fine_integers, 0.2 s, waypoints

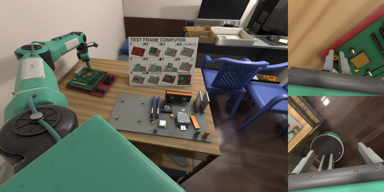R 442 -235 284, 0 0 -100, 0 -100 0, 110. L 457 869 43, -1 0 -100, -45 -89 0, 13. Base. Head 40 47. Camera 115 53 576, 52 44 -73, 64 -77 0
44158,-23511,28353,31411,-2,-38,11000,45695,86927,4324,30522,-7342,-75,1327,0,0,0,6970,8218

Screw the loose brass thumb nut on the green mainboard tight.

44142,-23511,28362,31419,2,-21,11000,45505,86665,4358,28011,-14168,-90,938,1,6,0,6968,8218
